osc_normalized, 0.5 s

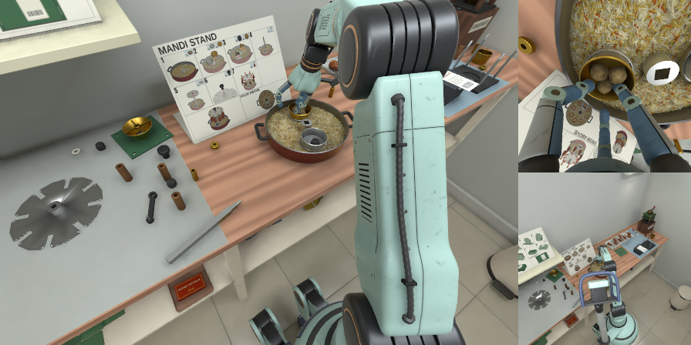R 538 -276 66, 20 6 -98, -43 90 -3, 45, tips 0 -25 147, 15 15 156, -39 22 147. Base. Head -32 52. Camera 44 170 547, 52 -33 -79, -53 -85 0

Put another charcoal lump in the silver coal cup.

[-0.004, 0.003, 0.172, 0.000, 0.000, 0.000, 0.37, 0.000, 0.000, 0.000, 0.000, 0.000, 0.000, 0.000, 0.000, 0.000, 0.000, 0.000, 0.000, 0.000, 0.000]
